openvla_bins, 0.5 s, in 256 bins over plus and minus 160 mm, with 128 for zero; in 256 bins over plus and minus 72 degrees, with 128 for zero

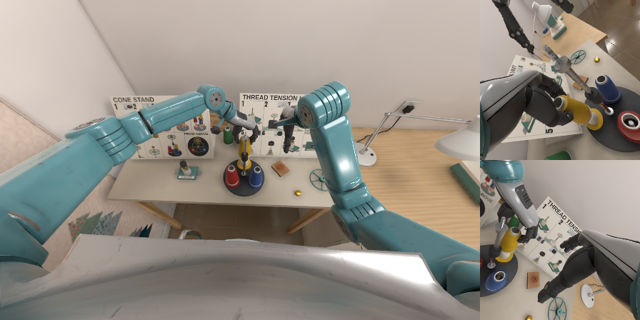R 145 -82 522, 0 55 83, 5 -83 55, 96, tips 15 -12 123, 21 106 124, 4 106 125. L 20 -79 633, 0 55 83, -98 15 -10, 34, tips 16 -21 124, 24 -70 126, 6 -70 125. Base. Head 3 56. Camera 1533, 0 -55 -83

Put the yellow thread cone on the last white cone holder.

128 128 128 128 128 128 255 128 128 128 128 128 128 128 128 128 128 156 171 128 128 128 51 128 128 128 128 128 128 128 128 128 128 128 128 128 128
